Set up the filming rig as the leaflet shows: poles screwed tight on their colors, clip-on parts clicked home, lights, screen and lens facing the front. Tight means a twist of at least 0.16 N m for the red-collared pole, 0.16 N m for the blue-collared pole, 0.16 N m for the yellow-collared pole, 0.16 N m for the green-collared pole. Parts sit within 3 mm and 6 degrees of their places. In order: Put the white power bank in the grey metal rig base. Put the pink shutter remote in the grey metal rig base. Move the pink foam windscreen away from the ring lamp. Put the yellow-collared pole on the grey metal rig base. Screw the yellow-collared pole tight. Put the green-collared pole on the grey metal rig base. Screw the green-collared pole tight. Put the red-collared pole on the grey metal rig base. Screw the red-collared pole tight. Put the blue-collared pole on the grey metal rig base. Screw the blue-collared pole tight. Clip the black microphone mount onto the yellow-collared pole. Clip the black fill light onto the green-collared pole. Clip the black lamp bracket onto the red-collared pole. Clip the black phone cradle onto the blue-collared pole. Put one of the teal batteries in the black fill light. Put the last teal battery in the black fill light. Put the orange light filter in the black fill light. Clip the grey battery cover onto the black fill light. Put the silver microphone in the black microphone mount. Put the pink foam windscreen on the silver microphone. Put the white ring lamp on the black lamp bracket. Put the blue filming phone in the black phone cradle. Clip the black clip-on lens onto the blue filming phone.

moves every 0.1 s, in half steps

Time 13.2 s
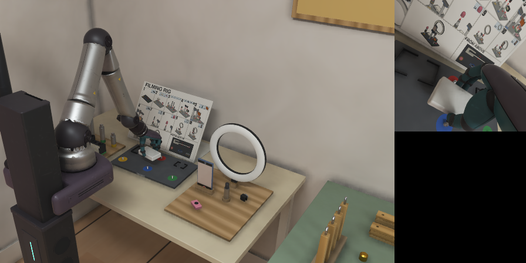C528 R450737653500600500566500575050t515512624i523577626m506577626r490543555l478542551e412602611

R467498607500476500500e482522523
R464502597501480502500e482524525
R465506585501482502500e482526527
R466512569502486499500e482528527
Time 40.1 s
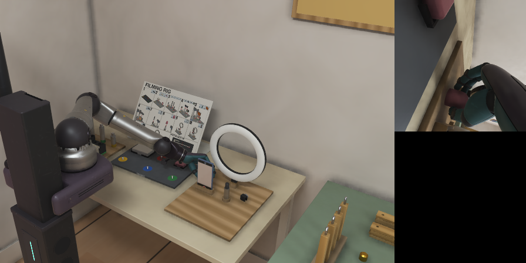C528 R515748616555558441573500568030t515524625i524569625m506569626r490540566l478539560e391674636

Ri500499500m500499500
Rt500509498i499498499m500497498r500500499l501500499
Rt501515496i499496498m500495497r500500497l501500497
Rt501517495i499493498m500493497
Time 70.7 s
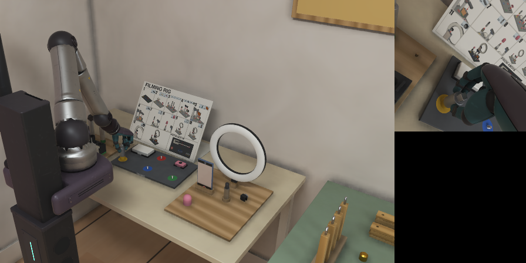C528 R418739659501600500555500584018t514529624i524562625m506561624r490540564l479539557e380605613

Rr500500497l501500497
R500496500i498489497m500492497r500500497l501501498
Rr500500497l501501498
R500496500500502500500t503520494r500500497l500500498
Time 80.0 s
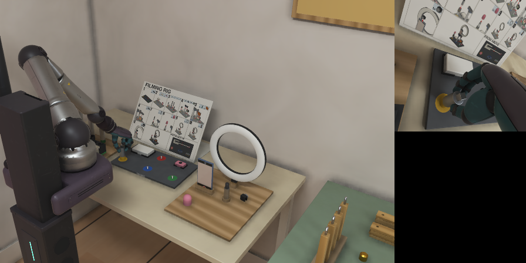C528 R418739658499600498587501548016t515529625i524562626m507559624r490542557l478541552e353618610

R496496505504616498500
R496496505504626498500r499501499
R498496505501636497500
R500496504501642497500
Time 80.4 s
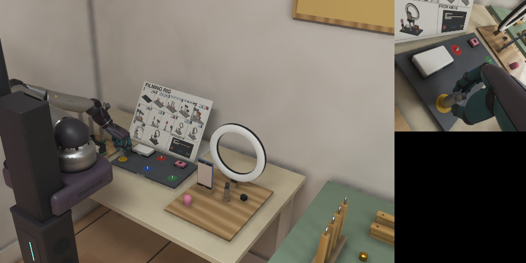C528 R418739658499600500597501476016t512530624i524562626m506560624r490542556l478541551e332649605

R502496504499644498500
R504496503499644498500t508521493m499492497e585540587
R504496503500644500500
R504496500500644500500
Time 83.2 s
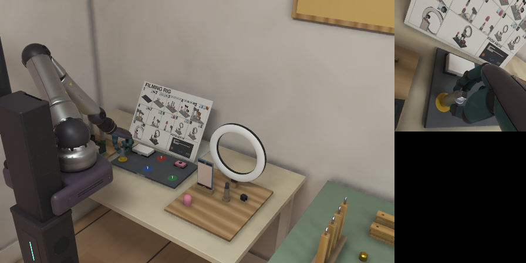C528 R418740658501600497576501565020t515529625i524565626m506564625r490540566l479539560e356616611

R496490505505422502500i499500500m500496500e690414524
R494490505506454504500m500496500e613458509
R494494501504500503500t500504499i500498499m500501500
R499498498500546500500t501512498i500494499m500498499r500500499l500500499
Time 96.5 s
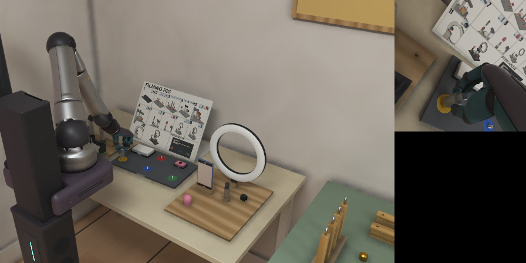C528 R418740659500600500558500582017t514529625i524561626m506561624r490541560l479540554e379606614

R503498496500574500500
R503500496500596500500
R500498500502608499500t504522493m500494498r500501498l500501499e264682439
R498496501502616499500
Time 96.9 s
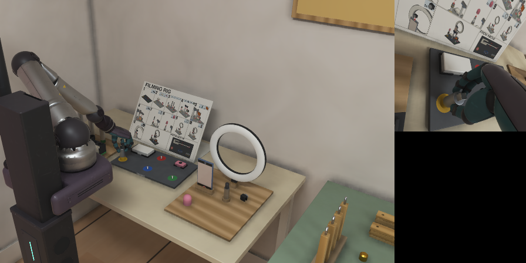C528 R418740658499600499592501539016t514529625i524561626m505559624r490541557l479540552e347623608

R499496503501626497500
R499496503501634497500r500501499l500501499
R501496502501640497500
R503496501501644497500e552574570
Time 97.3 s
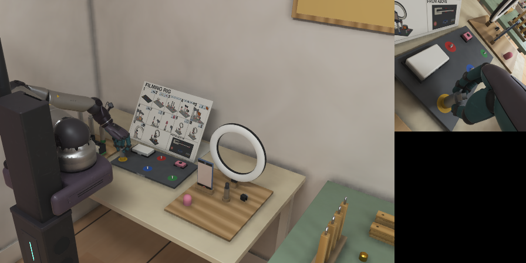C528 R418740659499600501593501462016t512530624i524561626m505561625r490542556l478542551e333651607

R502496499499646498500t507522493m500493497r500501499
R504496498498644501500e598528589
R504496498498644501500
R504496498498636501500
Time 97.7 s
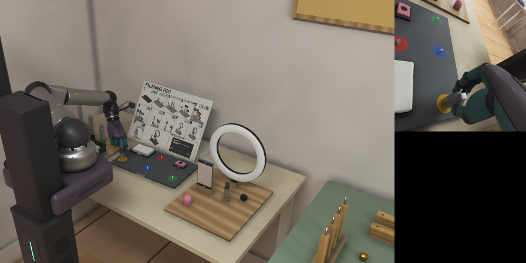C528 R417740659500600500533500405016t513530625i524562626m505561625r490543556l478542551e348657620

R504496498498598501500e580500551
Rt505516495i498491497m500495498
Rt502505499i499497499m500498499
Rt500499500i500501500m500501500
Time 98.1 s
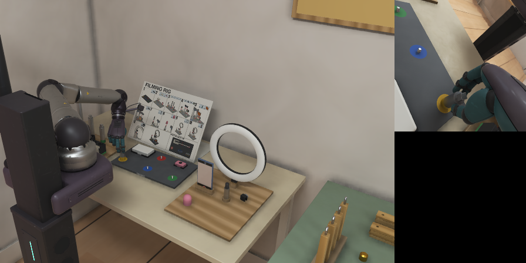C528 R417739659500600499501499400018t513529625i524562626m505561625r490543556l478542551e357657627

Rt500497500i500503500m500503500
Rt500495500i500505500m500505500
Rt502496500i500506500m501506500r500500503l500499504
Rt502498500i500503500r500499503l500499503
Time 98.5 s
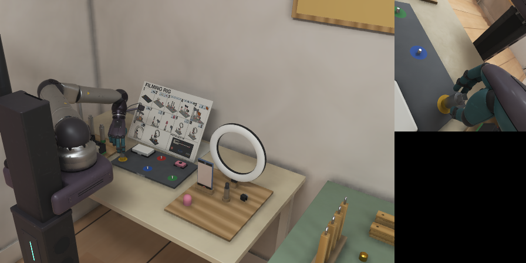C528 R418739659500600500501500400028t514524625i524568626m506567625r490542557l478541553e358657627

Rt502501500i499501500m501502501r500498507l501498506
R501498497500494500500r500499504l500499503
R502500499502454499500l500500503
R502500499502408499500r500500502l500500502e427504454
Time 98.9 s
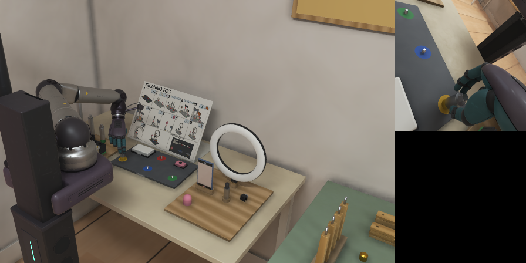C528 R418740659500600500515500401028t515526625i523568626m506568626r490541562l478540557e356657626

R499500498500374500500
R499498498500360500500r500500502e395498419
R500496500499358498500r500500502l501500501
R500496500501356497500
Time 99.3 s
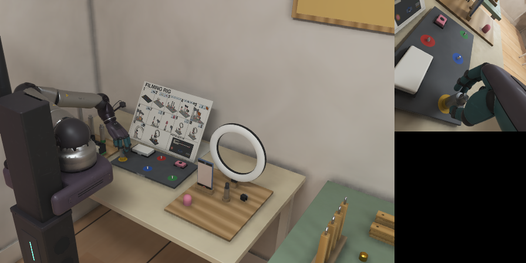C528 R418740659499600500582501443028t515526625i523568626m506568626r490541565l479539559e340656614

R499496498501356497500e434444419
R496498497501358497500r500499501
R498496496501368497500
R500498496501378497500
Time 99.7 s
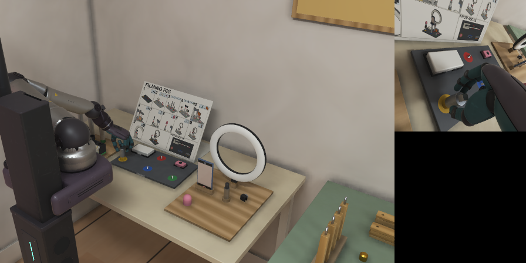C528 R418740659499600499598501521028t515526625i523568626m506568626r490540566l479539559e334642604

R504500494501388497500
R503498496501396497500e718316556
R500494500504398498500e740354547
R494490505504416500500
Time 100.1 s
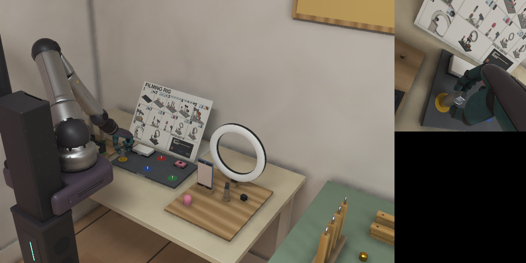C528 R419740658501600498568501574028t515526625i523568626m506568626r490540566l479539559e365612613

R491490505505448502500
hold
hold
R499498498501498502500
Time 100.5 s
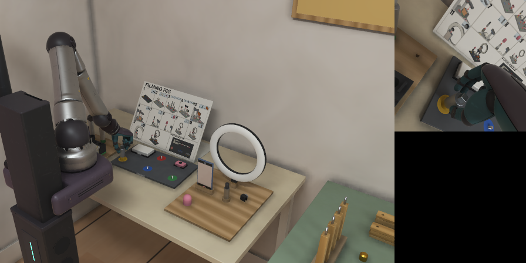C528 R417739659501600500555500583028t515526625i523568626m506568626r490540566l479539559e379606614

hold
hold
hold
Rt500506500i500493500m500494500
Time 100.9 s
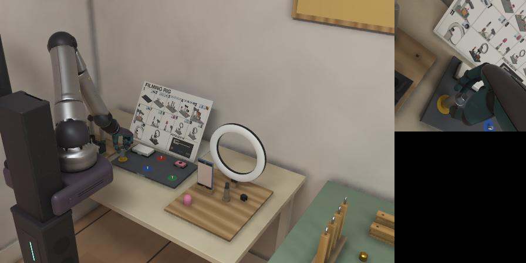C528 R417739659500600500555500584027t515526625i523568626m506568626r490540566l479539559e380606614

hold
Rt500503500i500493500m500494500
Rt500503499i500498499m500499499
Rt501515496i499493498m500494497r500501498l500500499
R501500497t503527490i498488495m499489494r500500497l500500497
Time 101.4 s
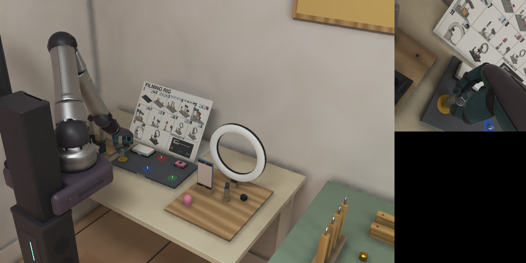C528 R417740659500600500555500584018t515529625i524561626m507563625r490540565l479540559e380606614

R501500497500504500500t504534486i498484494m499485493r500500497
R504500498500528500500r500500497l501500497
R504500498500554500500i497485494r500500497
R504500498500572500500r500500497l501501498
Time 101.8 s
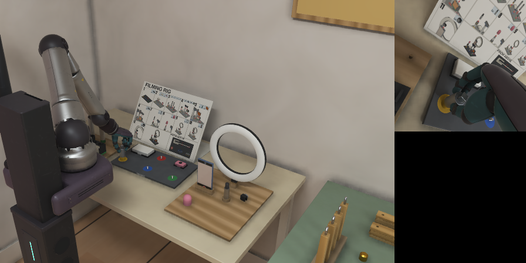C528 R417740659500600500566500575016t516530624i525560625m506562625r490540562l479540555e372609613

R504500498500580500500r500500497l500500498
R504498498502582499500
R502498499502582499500t502532486r500501497l500500498e331670447
R502498499501580497500
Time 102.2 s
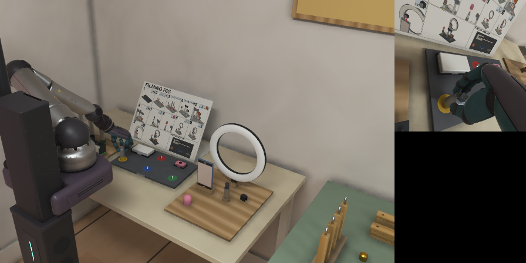C528 R418740659499600500595501531016t515530624i524561625m506562625r491541558l479540553e340630606

R502498499501582497500t502531487m499487494l500501498
R504498498499582498500r499501499
R504498498499582498500
R504498495499582498500
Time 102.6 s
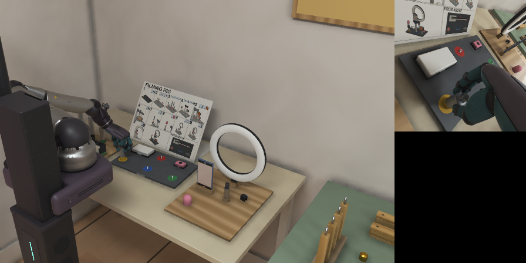C528 R418740659500600500600500490016t511531624i523560625m506563625r490541557l479541551e331650604

R504496494499584498500t508530488i498487495m500485494r500501499l500501499
R504496494500584500500
R504496494498584501500t512530488r500502499e543528548
R503496492498584501500t514529489i497489496m499484493
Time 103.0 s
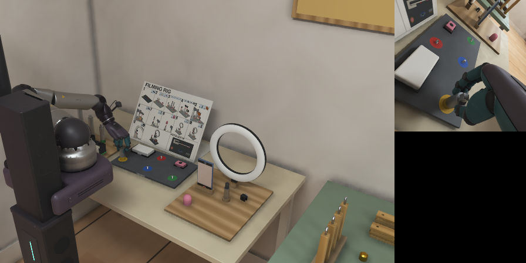C528 R418740660500600500580500440014t507531623i524558624m507564625r490543556l478542550e337657611

R503496492498578501500t516528489i497490496
R501496493500556500500t517527490
R501496493500532500500t518527490i497491496
Rt518526490i498492497m498484493
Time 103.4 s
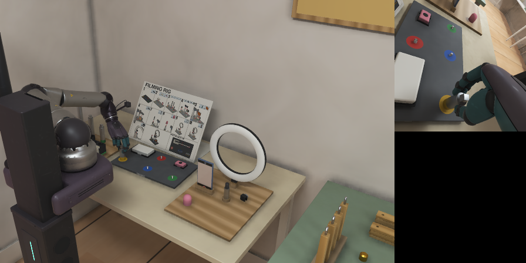C528 R418740659501600500559500419015t507531623i524557624m508564626r490543556l478542550e343659617

Rt519526490
Rt520526490
Rm499485493
Rt510513497i498496498m499492497
Rt498500500i500499500m501500500
Rt498498500i500502500m500502500
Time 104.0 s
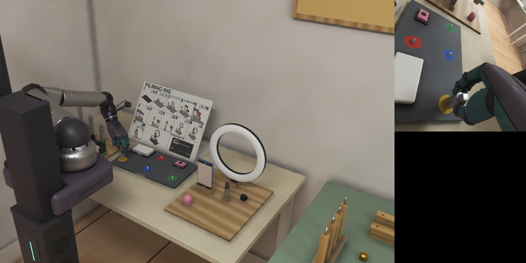C528 R418740659501600500558500419017t508530624i525559625m506564626r490543556l478542550e344658617

R500498496t499497499i500504500m500504500
Rt502493500i500510500m500509500r500499502l500499501
Rt505493500i500511500m500505500r500496504l501498505
Rt506496501i499507501r500499505l500499504
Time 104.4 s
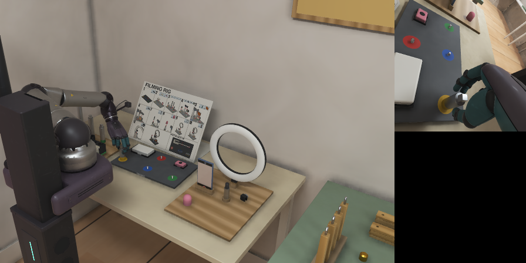C528 R418739659501600500558500418032t510523624i525568625m507571626r490542558l478541552e344658618

Rt505500500r500499503l501498504
R501498497500482500500i499500500r500501504l500499504
R501498497501454502500l501499504
R499498498501426502500r500501503e448492452
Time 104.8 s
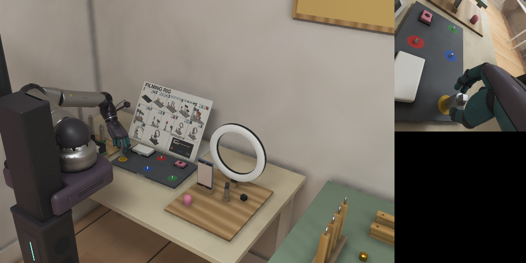C528 R418740659500600500566500425033t514523624i524570625m507571626r490541563l478539558e342658616

R499498498500412500500r500500502
R499498498499406498500l500500501
R499498498499406498500r500499501
R501498497502422499500r500499501
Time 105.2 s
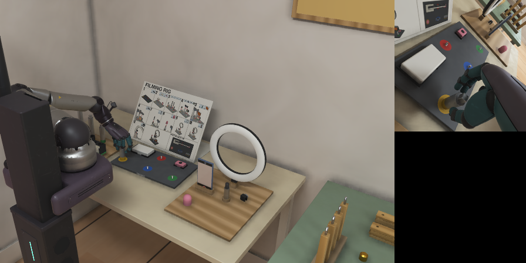C528 R418740659500600500595500469033t514523624i524570625m507571626r490541565l479539559e333654607

R501498497502452499500
hold
R499498498
hold
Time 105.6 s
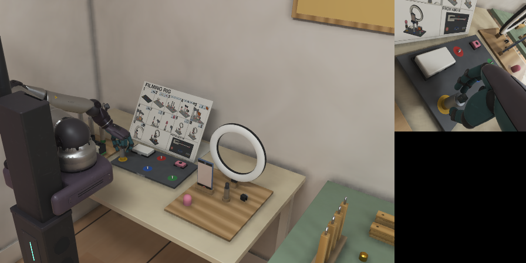C528 R418740659500600500599500489033t514523624i524570625m507571626r490540566l479539559e332650604

hold
hold
Rt501505500i500495500m500493499
Rt501511500i500489500m500487499
Ri500489500m500489500
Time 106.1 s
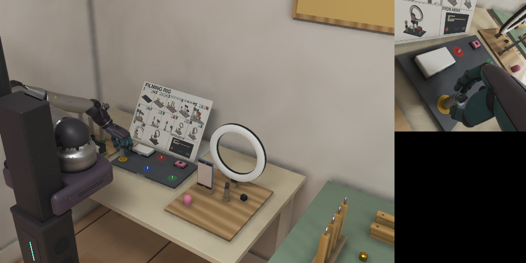C528 R418739659500600500599500489023t515527624i524565625m507564625r490540566l479539559e331650604

Rt500498500i500495500m500495500
Rt500505498m499497498
Rt502519494i498494497m499492495r500500498l500501498
Rt503531489i498488495m499487493r500500497l501500497
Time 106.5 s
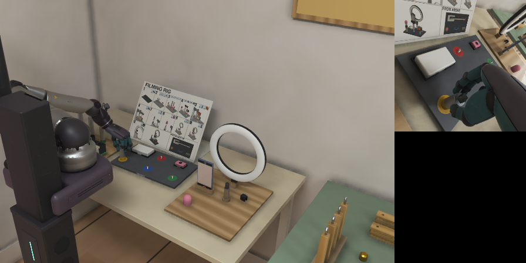C528 R418740659500600500599500489018t515529624i523561625m506562625r490541564l479539558e331650604

Rt504532487i498486494m499485493l501500497
R501498497500506500500r500500497l501501497
R504498498500528500500m499484493r500500497l501500498e502526508
R504498498500556500500t503530488l500500498
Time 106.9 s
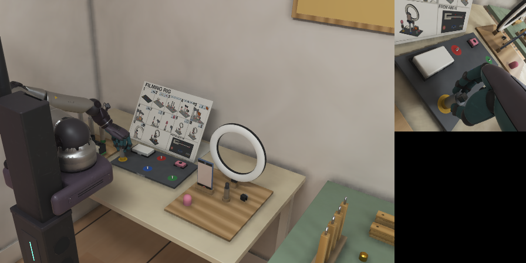C528 R418740659500600500598500481016t514530624i525560625m506562625r490540561l479540555e332651604

R503498496500574500500r500500497l500500498
R503498496500582500500
R502498495500586500500t508531488i497488496m499483492r500501497l500501498
R502498495498582501500t511530488i497489496l500501498e552520552
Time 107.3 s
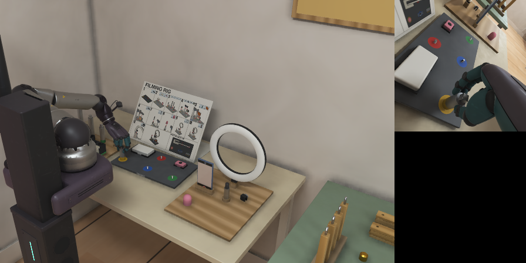C528 R418740659501600501578500438014t507531623i524557624m507563625r491541558l479540552e337657611

R499498494498558501500t514530488m499482491
R499498494498532501500t517529489i497492497r499501499l500501499
hold
Rt521527489i497493497r499501499
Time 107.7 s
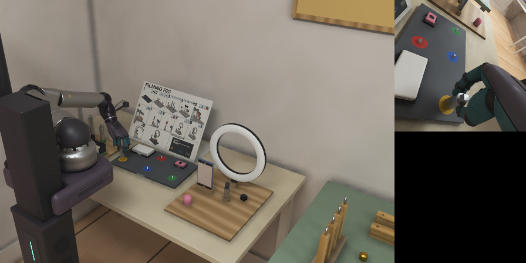C528 R418740659501600500566499425014t504531623i524556624m508563625r490542556l478541551e342659616

Rt522527490i497494497m497482492r500501499
Rt523526491
Rt512513497i499497499m498491496
Rt499500500i501500500m501500500r500499500
Rt500498500i500502500m501502500
Rt500497500i500503500m501504500
Rt503493500i500510500m500508500r500499502l500499501
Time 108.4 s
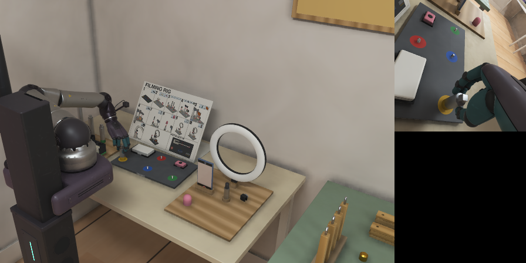C528 R418740659501600500565499424019t504528623i525560624m508565626r490542556l478541551e342659616

Rt508493501i500512501m499506500r500499504l501497503
Rt508496501i499510501m498503500r500499507l500498505
Rt506500501i499504501l500499503
R501498497500476500500t504501501i499500500m499499500r500500504l500500502
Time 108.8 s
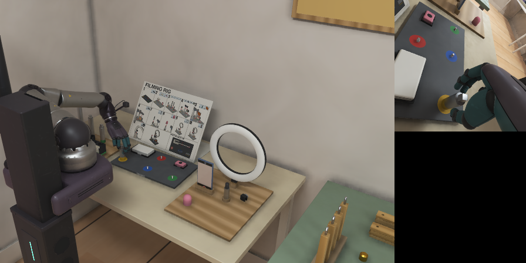C528 R418740659500600499565499424034t512522624i524571625m507571626r490540563l478539555e342659616

R501498497501434502500r500500502l501500502
R499498498501396502500r500500502e438478435
R498498496502376499500r500500502
R500496496501394497500l500500502
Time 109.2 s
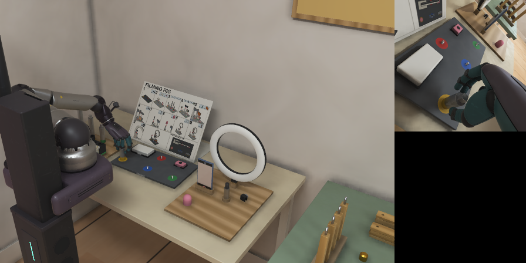C528 R418740659499600500589501455032t515523625i524570625m506570626r490540565l479539557e334655608

R500496496501434497500
hold
Rl500500501
hold
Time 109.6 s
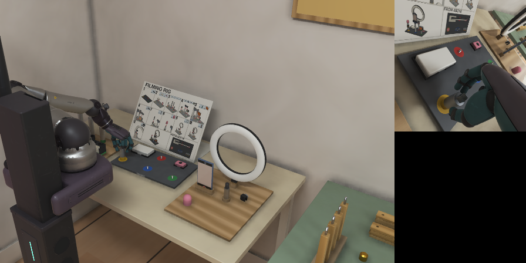C528 R418739659500600500600500492032t515523625i524570625m506570626r490540566l479539559e331650604

hold
hold
Rt500507500i500495500m500493500
Rt500512500i500489500m500488500
Rt500509500i500491501m500495500
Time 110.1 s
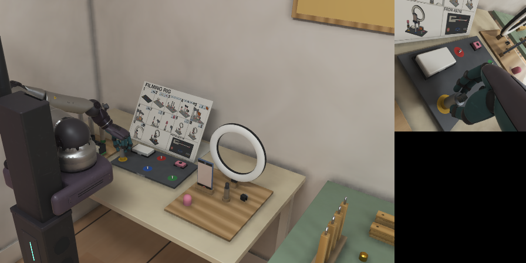C528 R418739659500600500600500492020t515528625i524563626m506563626r490540566l478539560e331650604

Rt501508497i500499499m500499498r500500499l500500499
Rt502519493i499497497m499494495r500500497l501501498
Rt503529488i498491495m499488494l501501497
R504498498500504500500t503529488i498489496r500500497
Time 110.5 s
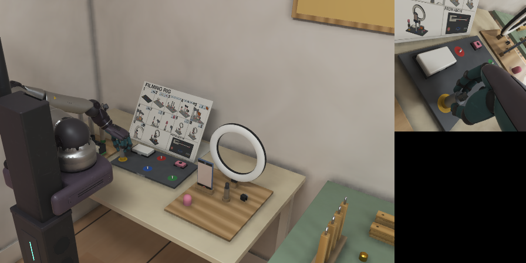C528 R417740659500600500600500492017t515531624i523563624m506563624r490540564l479540557e331650604

R505498497500526500500t504530488i498487496m500487495r500500497l500500498
R505496497500550500500r500500497l500500498
R505498497500568500500r500500497l500500498
R503498496500576500500t506530487m499486494r500500497l500501498e529540539
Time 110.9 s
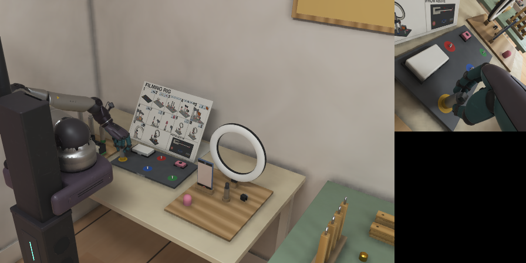C528 R418740659500600500595500470016t511531624i523561624m507563624r490540560l479540555e333654606

R503498496500580500500
R502498495500576500500t511530487i498490496r500501498l500501498
R502496495500554500500
R501496493500530500500t516529488m499484493r500501498l500501498
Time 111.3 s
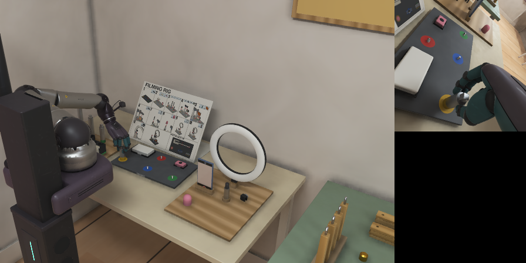C528 R418740659500600500574500432014t505532623i524559624m506563625r490541558l478541552e339658613

hold
Rt519530488r499501499
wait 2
Rt510516495i498495498m500493497
Rt499500500i500499500m500500501r501500500
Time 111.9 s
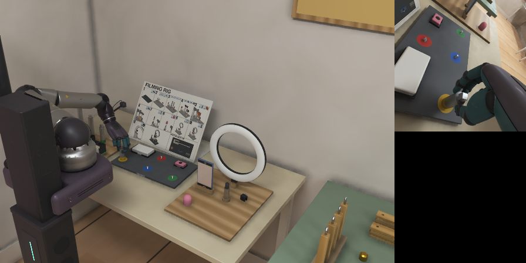C528 R418740659500600500572500431015t507532623i524561624m505562624r490542556l478542551e340658614

Rt500498500i500502500m500502500
Rt500496500i500504500m500504500
Rt503492500i500509501m500508500r500499502l500499501
Rt507492500i500508501m501506500l500500503
